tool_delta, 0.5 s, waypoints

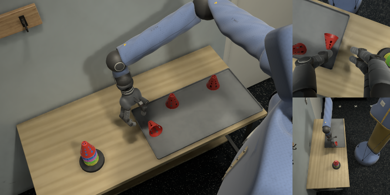R -155 1415 936, 14 98 -13, -76 2 -65, 51, tips 0 -38 176, 15 36 178, -15 36 178. Base. Camera 1570, -6 80 59, 100 8 0

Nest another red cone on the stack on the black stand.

R507437539487535544501t500499500i500500500m500500500 B500500500
